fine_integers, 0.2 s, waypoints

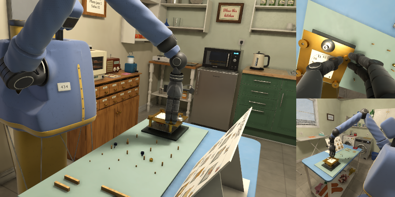R 669 145 103, -1 -1 -100, 43 -90 0, 13, tips 0 -19 176, 15 17 178, -15 16 178. Base. Camera 1141 -782 472, -53 81 -26, 82 57 8
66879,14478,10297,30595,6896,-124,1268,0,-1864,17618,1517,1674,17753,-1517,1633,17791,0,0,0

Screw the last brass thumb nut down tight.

67002,14466,10288,31300,-247,-52,38,0,-1133,17335,1517,1258,17578,-1517,1045,17602,-2,-2,-1
